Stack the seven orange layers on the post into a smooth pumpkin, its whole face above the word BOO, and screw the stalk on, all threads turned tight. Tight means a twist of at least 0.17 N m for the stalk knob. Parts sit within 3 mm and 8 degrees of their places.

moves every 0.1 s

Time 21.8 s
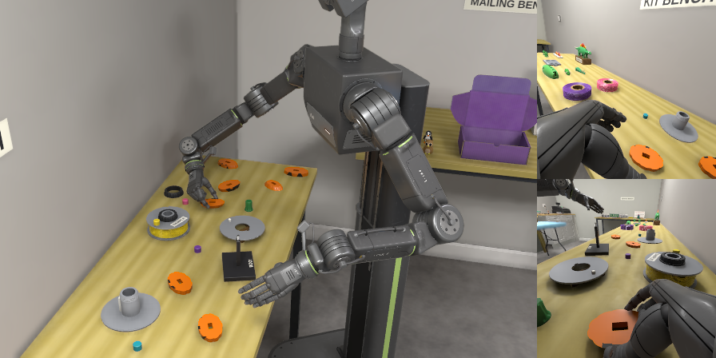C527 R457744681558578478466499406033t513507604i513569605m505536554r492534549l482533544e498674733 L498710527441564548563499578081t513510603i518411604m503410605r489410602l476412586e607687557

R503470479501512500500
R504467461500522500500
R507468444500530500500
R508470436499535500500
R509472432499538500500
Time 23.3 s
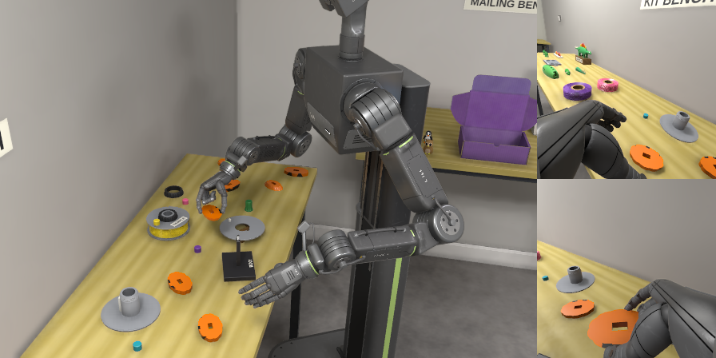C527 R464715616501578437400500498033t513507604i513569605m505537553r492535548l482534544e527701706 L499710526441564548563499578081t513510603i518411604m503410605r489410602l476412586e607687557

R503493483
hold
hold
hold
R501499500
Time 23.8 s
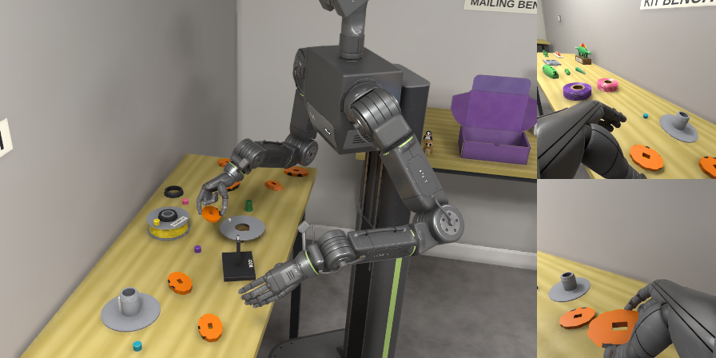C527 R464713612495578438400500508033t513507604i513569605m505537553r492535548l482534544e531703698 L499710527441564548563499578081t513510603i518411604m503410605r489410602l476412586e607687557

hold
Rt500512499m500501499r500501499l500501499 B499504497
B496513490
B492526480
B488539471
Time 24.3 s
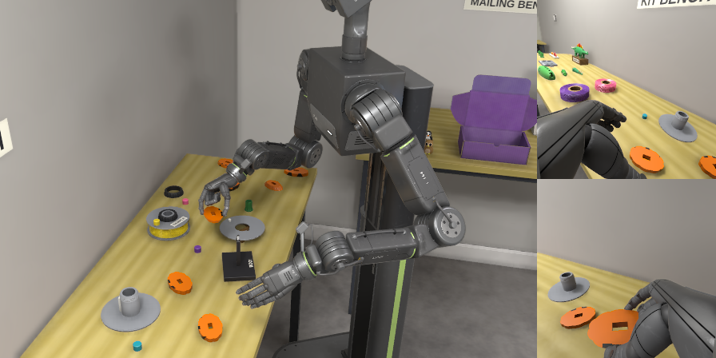C527 R467713611493578437401500511034t513507604i513569605m505538552r492535547l482535543e535703695 L498709525443565550566500575081t513510603i518411604m503410605r489410602l476412586e607687552

B485550464
B483557459
R501500498 B483560457
B483559457
B485554460
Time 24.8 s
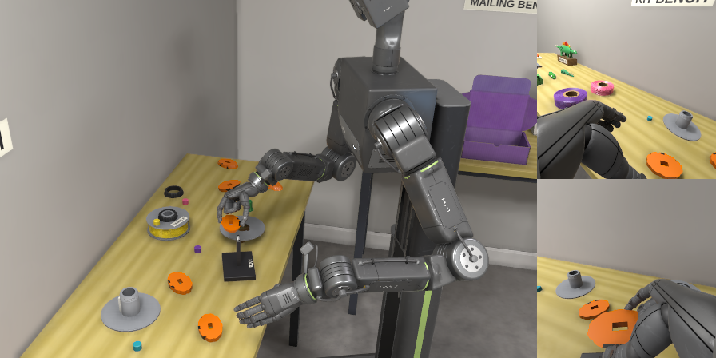C527 R480713599483578440403499526034t513507604i513569605m505538552r492535547l482535543e558703674 L498710508451564559576499565081t513510603i518411604m503410605r489410602l476412586e609687522

B487546465
B490536473
B492524482
hold
hold
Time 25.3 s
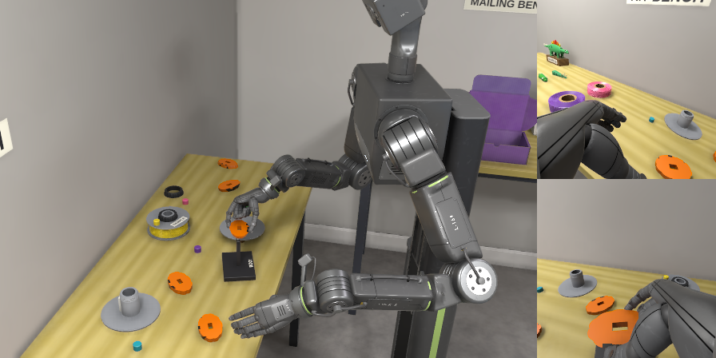C527 R485713593479578441405499532034t513507604i513569605m505538552r492535547l482535543e571703661 L497710502455564562581499559081t513510603i518411604m503410605r489410602l476412586e608687505

hold
hold
hold
hold
hold
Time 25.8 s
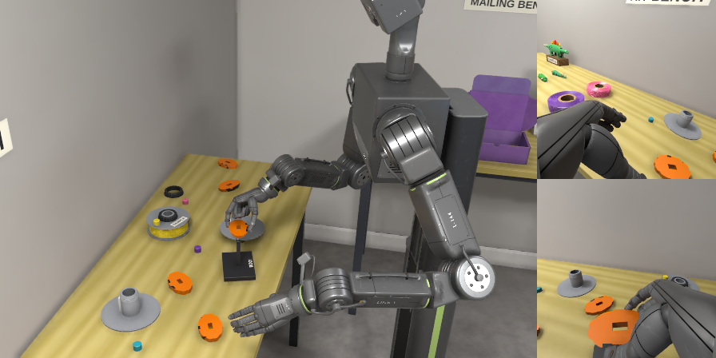C527 R485713594479578441405499532034t513507604i513569605m505538552r492535547l482535543e570703661 L496710502455564562580499559081t513510603i518411604m503410605r489410602l476412586e608687505

hold
hold
R499505506499499499500
R498509508499497498500
R498509508
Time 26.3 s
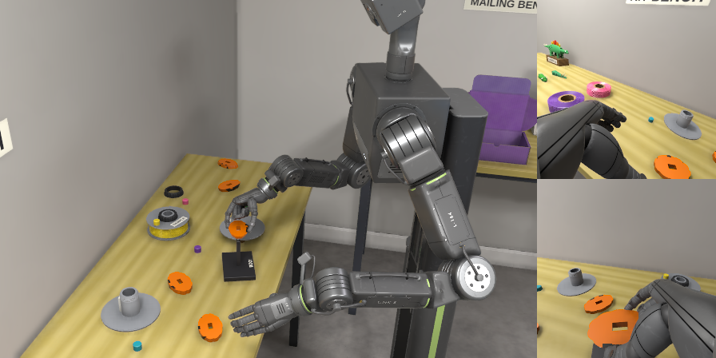C527 R484715595481578440405501531034t513507604i513569605m505538552r492535547l482535543e570703662 L496710503455564562580499559081t513510603i518411604m503410605r489410602l476412586e608687505

hold
R500502503500499499500
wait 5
R501500501
hold
hold
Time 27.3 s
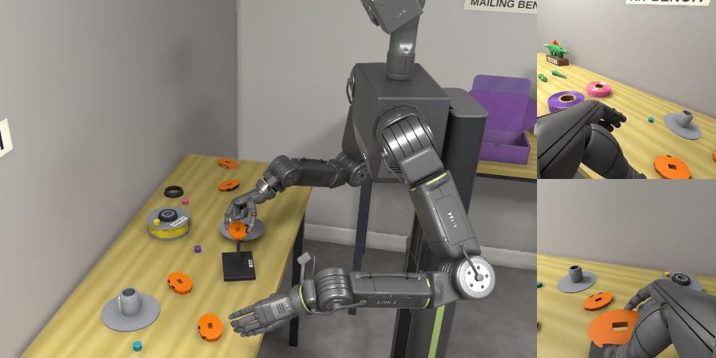C527 R484716596483578440405502530034t513507604i513569605m505538552r492535547l482535543e569703663 L496710503455564562580499559081t513510603i518411604m503410605r489410602l476412586e608687505

R502506501
R502511500
R502516500
R502517500
R501520501
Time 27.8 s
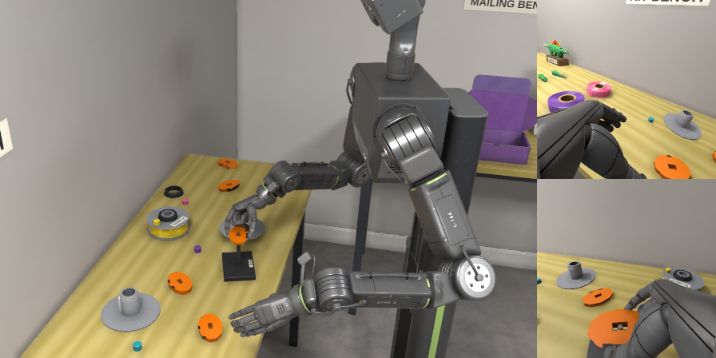C527 R484721595483578440405502530034t513507604i513569605m505538552r492535547l482535543e571703663 L496710503455564562580499559081t513510603i518411604m503410605r489410602l476412586e608687505

R501523501
R501531501
R501536501
R501540501
R501540501e504501497
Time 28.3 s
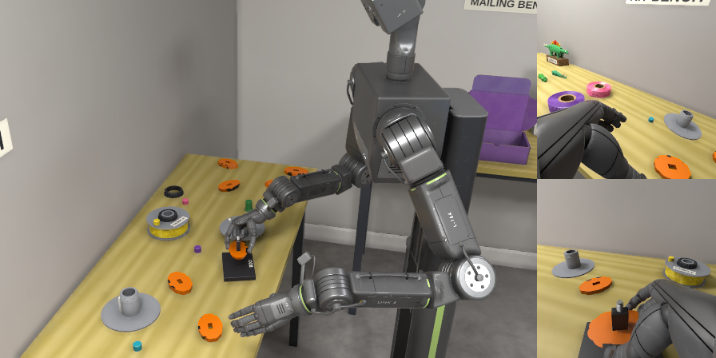C527 R484734595483578440404502530034t513507604i513569605m505538552r492535547l482535543e573703663 L496710503455564562580499559081t513510603i518411604m503410605r489410602l476412586e608687505

R501534501e502501497
R501526501e501500498
R501515501e501500498
Re500500499
hold
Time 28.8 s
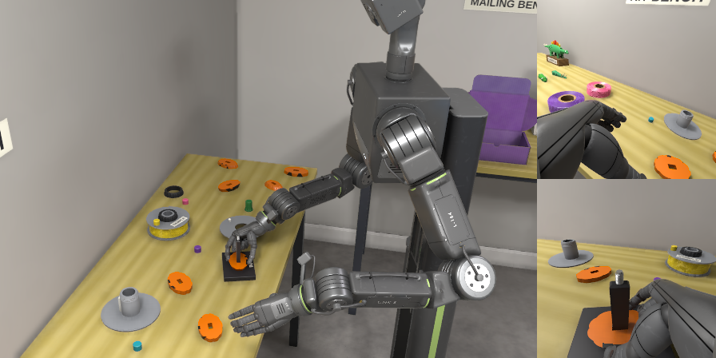C527 R484742595483578440404502530034t513508604i513569605m505538552r492535547l482535543e574703662 L496710503455564562580499559081t513510603i518411604m503410605r489410602l476412586e608687505

hold
R501500501498501500500t500509500i500492500
R501500501497501500500t500503500i500497500
R501501501496500501500t500499500i500501500
R501500502496500501500t500498500i500501500
R503494508t500498500i500502500
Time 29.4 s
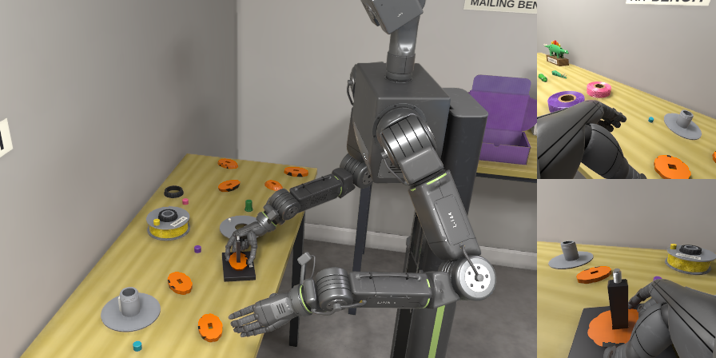C527 R485742595482576437405503530036t513506604i513571605m505538552r492535547l482535543e574703662 L496710503455564562580499559081t513510603i518411604m503410605r489410602l476412586e608687505

R505487517t500497500i500502500
R508477532499501501500t500495500i500506500m500499501r500500501l500500501
R510472546t500493500i500508500m500499505r500498503
R509475562499504501500m500498506r500499505l500498504e516481551
R505483573498507501500m500499507r500499503l501497504e516477553
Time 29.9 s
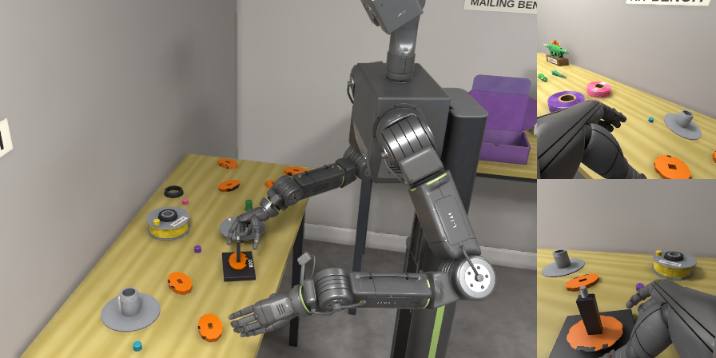C527 R487735608481575437405502531046t513499604i513579605m505537556r492534550l482535544e578700674 L496710503455564562580499559081t513510603i518411604m503410605r489410602l476412586e608687505

R500492579498509501500m500500505r500500502l501498505
R497497582497510502500m500500504r500501503
R496500583498511502500r500500503
R496501583498512502500m500500501l500500501
R496501583498512502500r500500502l500500501
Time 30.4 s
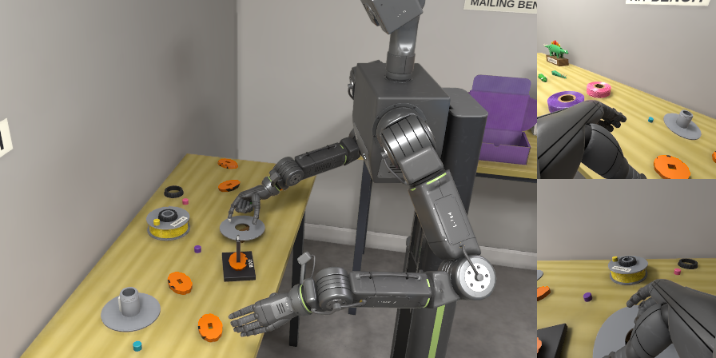C527 R485733639471572437410502544047t513498604i513580605m505536562r492534554l482533549e584689692 L496710503455564562580499559081t513510603i518411604m503410605r489410602l476412586e608687505

R495501583498512502500e510472531
R495502583498512502500r500500501e506472530
R495502584498512502500
R495502584499512503500
R495502583499512503500
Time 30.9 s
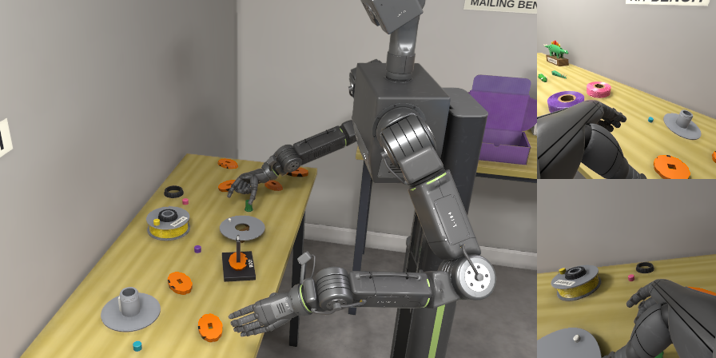C527 R482734671460570440418502557047t513498604i513580605m505536562r492534555l482533550e587679704 L496710503455564562580499559081t513510603i518411604m503410605r489410602l476412586e608687505

R495501583499512503500
R495501582499512502500
R495501580499511502500
R496501575499511502500
R496501562499509502500
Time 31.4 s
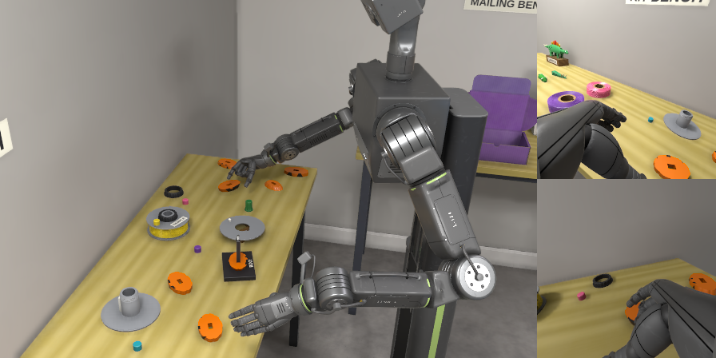C527 R479735703450567445427501568047t513498604i513580605m505536562r492534555l482533550e583670711 L496710503455564562580499559081t513510603i518411604m503410605r489410602l476412586e608687505

R497500547499507502500
R499500528500505501500
R500500514
hold
hold
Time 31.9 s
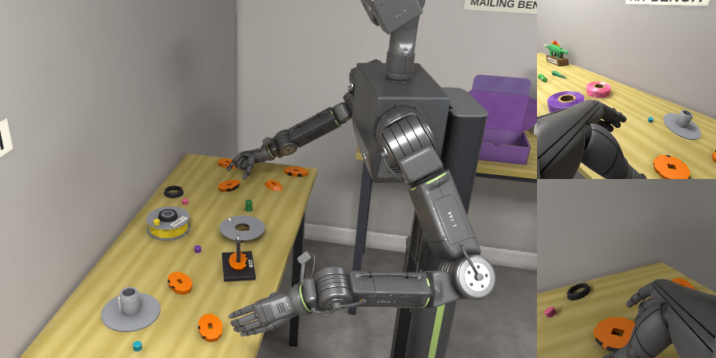C527 R477735715445566449432500573047t513498604i513580605m505536562r492534555l482533550e580667713 L496710503455564562580499559081t513510603i518411604m503410605r489410602l476412586e608687505

hold
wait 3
R500499498
hold
hold
hold
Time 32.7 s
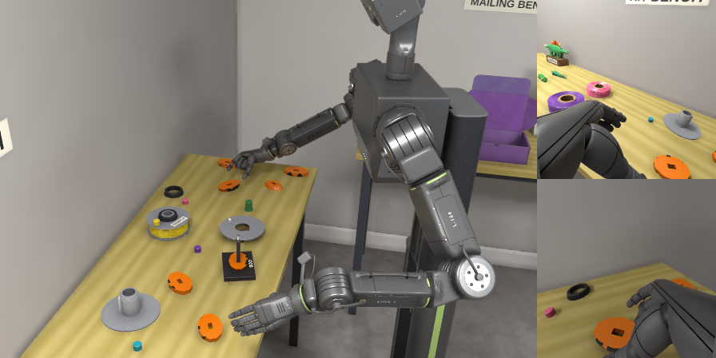C527 R477735715445566449432500573047t513498604i513580605m505536562r492534555l482533550e580667713 L496710503455564562580499559081t513510603i518411604m503410605r489410602l476412586e608687505

hold
R495505499502500498500
R489511498504500495500
R484519498506500493500
R482524498507500492500
R486524498
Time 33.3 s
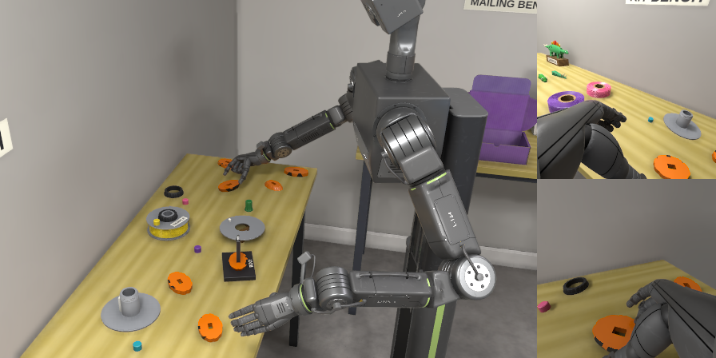C527 R473740715449571452432500573047t513498604i513580605m505536562r492534555l482533550e574670712 L496710503455564562580499559081t513510603i518411604m503410605r489410602l476412586e608687505

R492521498
R497514499
R500507499501500499500
hold
hold
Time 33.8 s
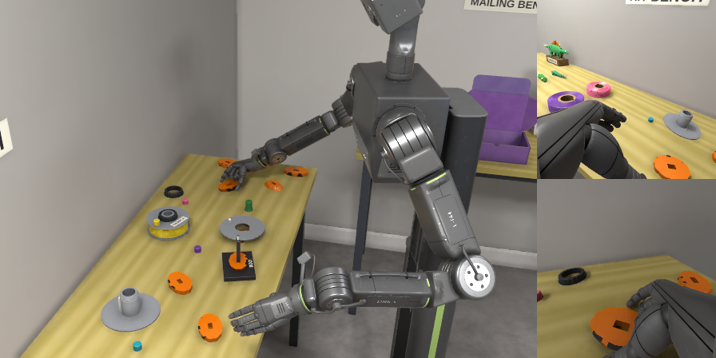C527 R471746714451574454432500573047t513498604i513580605m505536562r492534555l482533550e570673710 L496710503455564562580499559081t513510603i518411604m503410605r489410602l476412586e608687505

hold
R501499500t500504500i500497500
Rt500509500i500492500
Rt500513500i500488500
Rt500504500i500496500
Rt500508500i500493500m500500498r500500498l500501498
Rt501510500i501490500m500500497l501500498
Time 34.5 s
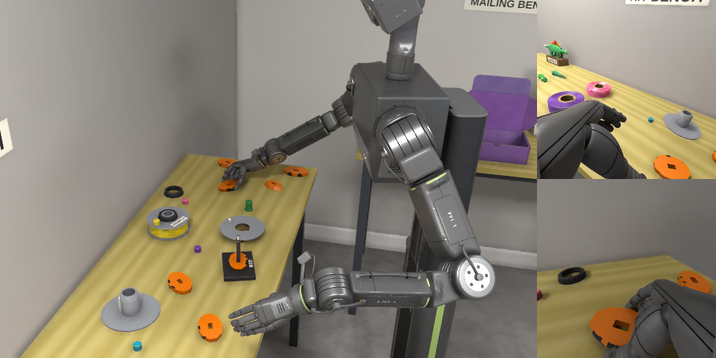C527 R471746714451575454432500573036t512506604i513573605m505536562r492534555l482533550e570673710 L496710503455564562580499559081t513510603i518411604m503410605r489410602l476412586e608687505

R501498500r500500497
R501490500t501511500i501489500m500500497l501500498
R501480496m500500497r499500498
R502472480500495500500r499500498l500500498
R503469460500489500500m500500497r500500498l500500498
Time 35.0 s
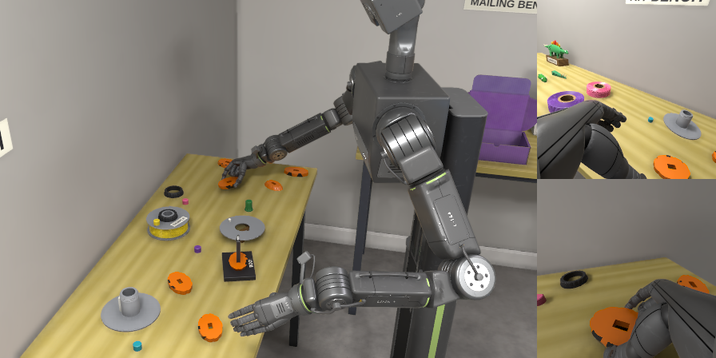C527 R471741713452575454431500573035t513507605i513572606m505536557r492534551l483533547e572671711 L496710503455564562580499559081t513510603i518411604m503410605r489410602l476412586e608687505

R505470440500483501500
R506474426500480501500i500489499m500500498r500500498l500500498e504484509
R506476419499478500500m500500498r500500498e498486508
R507478416499477500500e492487508
R507478415499476500500e487490506
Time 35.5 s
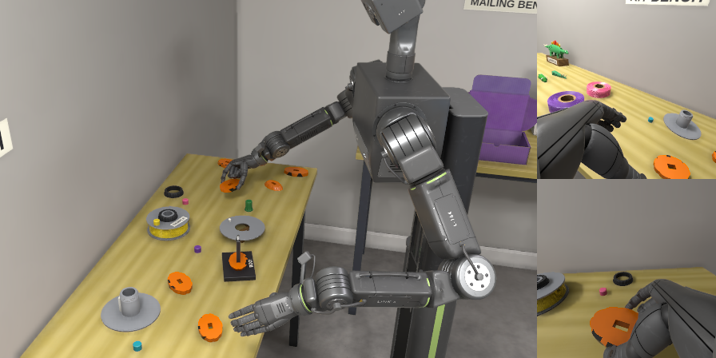C527 R474731687464575444416500554035t513507605i513572605m505537554r492534549l482533544e574666714 L496710503455564562580499559081t513510603i518411604m503410605r489410602l476412586e608687505

R507479415499476500500m500501499r500501499l500501499
R507478415499476500500
R507479415499476500500
R507478415499476500500
R507478415500476500500t500511499r499501499l500501500
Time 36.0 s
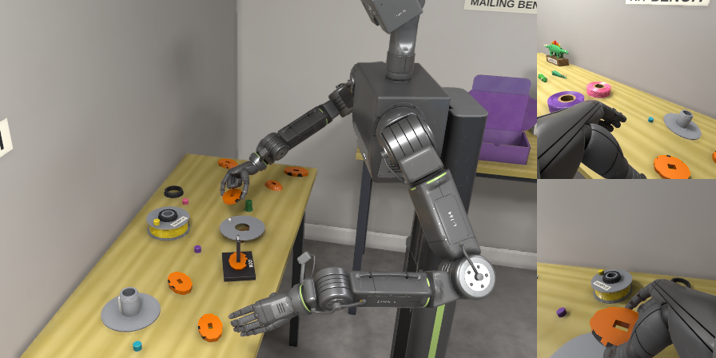C527 R477723654483574435403500526035t513507605i512572605m505537553r492535548l482534543e567665714 L496710503455564562580499559081t513510603i518411604m503410605r489410602l476412586e608687505

R507478415500476500500
R507479415500476500500
R507481414499477500500
R507484414499480500500
R507491415499485500500e466535460
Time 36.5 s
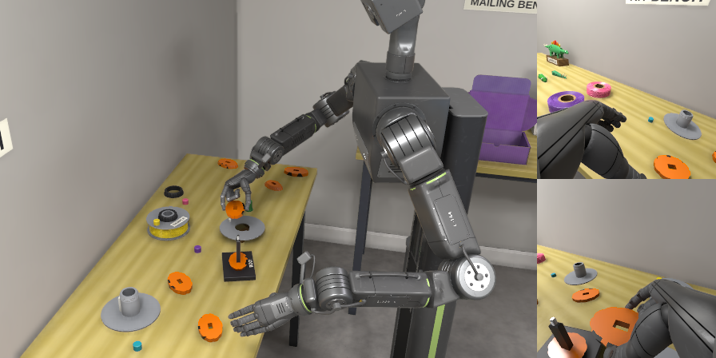C527 R481716621503574433400500496035t513507604i512572605m505537553r491536547l482535543e554673706 L496710503455564562580499559081t513510603i518411604m503410605r489410602l476412586e608687505

R507497420500491500500e473538453
R507501433
R506502449
R504501469
hold
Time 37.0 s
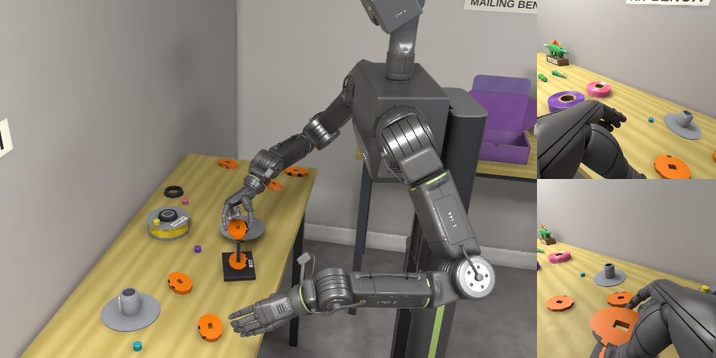C527 R484716596508575434401500488035t513507604i512572605m505537553r491536547l482535543e547685691 L496710503455564562580499559081t513510603i518411604m503410605r489410602l476412586e608687505

hold
R501500500
hold
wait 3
R501499502
hold
